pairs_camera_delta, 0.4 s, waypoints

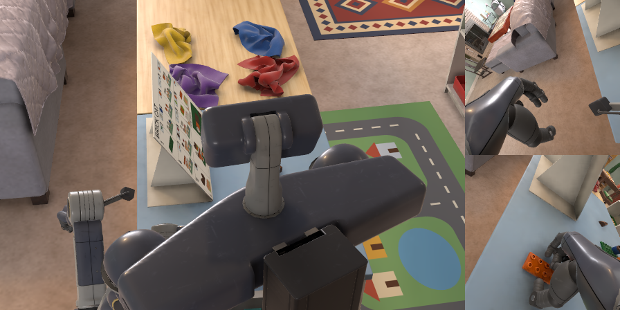R -157 278 1762, 1 75 66, 13 -66 74, 27, tips 16 18 106, 16 76 108, 6 44 74, -10 40 66, -22 39 59. L -344 192 1558, 1 75 66, 50 57 -65, 43, tips 15 -18 124, 24 -76 125, 6 -75 125, -10 -41 66, -21 -39 60. Base. Camera 2138, -1 -75 -66

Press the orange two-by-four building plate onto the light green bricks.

R: position x=+0 y=+5 z=+4 rotation rx=+0.0 ry=+0.0 rz=+0.0 grip=-1 thumb thumb_x=+0 thumb_y=+2 thumb_z=+0 index index_x=+0 index_y=-2 index_z=+0 middle middle_x=+0 middle_y=+0 middle_z=+0 ring ring_x=+0 ring_y=+0 ring_z=+0 little little_x=+0 little_y=+0 little_z=+0 | L: position x=+0 y=+0 z=+0 grip=+1 thumb thumb_x=+0 thumb_y=+1 thumb_z=+0 index index_x=+0 index_y=+0 index_z=+0 ring ring_x=+0 ring_y=+0 ring_z=-1 little little_x=+0 little_y=+0 little_z=+0
